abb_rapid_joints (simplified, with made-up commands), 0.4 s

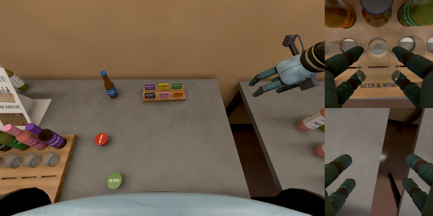R joints 110 88 -97 126 91 -85 117, 422 -329 1125, 29 6 -96, 20 -98 0, 66, tips 19 -41 131, 19 41 131, -19 41 131, -19 -41 131. L joints 99 118 -106 84 92 -74 57, 244 677 982, 17 -1 -99, 1 -100 1, 33, tips 19 23 131, 19 -26 131, -19 -25 131, -19 25 131. Torso joints 780. Base. Head 0 57. Camera 121 2 1466, 54 0 -84, 0 -100 0
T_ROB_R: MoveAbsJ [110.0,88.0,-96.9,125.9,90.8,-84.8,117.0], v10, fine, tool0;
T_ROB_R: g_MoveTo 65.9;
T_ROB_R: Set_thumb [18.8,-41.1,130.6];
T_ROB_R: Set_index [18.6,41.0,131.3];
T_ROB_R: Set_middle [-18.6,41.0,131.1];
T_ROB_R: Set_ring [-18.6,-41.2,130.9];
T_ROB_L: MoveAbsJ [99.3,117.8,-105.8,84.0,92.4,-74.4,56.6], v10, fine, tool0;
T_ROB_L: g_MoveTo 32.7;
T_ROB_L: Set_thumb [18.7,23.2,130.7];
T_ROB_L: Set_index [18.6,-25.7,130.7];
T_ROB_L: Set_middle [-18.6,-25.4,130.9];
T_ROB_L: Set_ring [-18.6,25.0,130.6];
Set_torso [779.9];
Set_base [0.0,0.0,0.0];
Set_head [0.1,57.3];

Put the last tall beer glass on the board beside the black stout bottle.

T_ROB_R: MoveAbsJ [110.1,88.0,-96.9,125.9,90.9,-84.9,117.0], v10, fine, tool0;
T_ROB_R: g_MoveTo 66.1;
T_ROB_R: Set_thumb [18.8,-41.3,130.6];
T_ROB_R: Set_index [18.6,41.2,131.3];
T_ROB_R: Set_middle [-18.6,41.3,131.1];
T_ROB_R: Set_ring [-18.6,-41.5,130.8];
T_ROB_L: MoveAbsJ [99.4,117.1,-110.5,83.0,92.6,-69.5,58.2], v80, fine, tool0;
T_ROB_L: g_MoveTo 17.8;
T_ROB_L: Set_thumb [18.5,13.6,127.9];
T_ROB_L: Set_index [18.6,-10.1,125.9];
T_ROB_L: Set_middle [-18.6,-9.8,126.0];
T_ROB_L: Set_ring [-18.6,11.2,126.7];
Set_base [0.0,0.1,0.0];
Set_head [0.2,57.2];
